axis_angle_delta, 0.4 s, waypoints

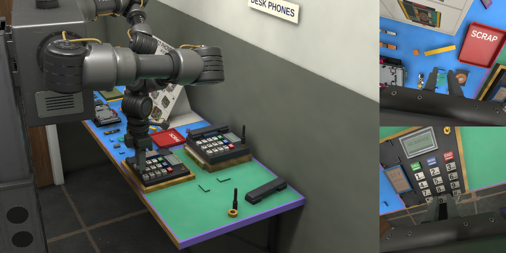R 271 -41 63, 0 0 -100, 14 -99 0, 19. L 331 279 77, 0 0 -100, 19 -98 0, 24. Base. Camera 27 -1367 881, 26 85 -45, 96 -30 0

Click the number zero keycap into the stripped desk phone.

right position: 0.0 0.0 -0.2; rotation: 0.00 0.00 1.00 3.0; gripper: 0.0
left position: 0.0 0.0 0.0
base: 0.0 0.0 0.0
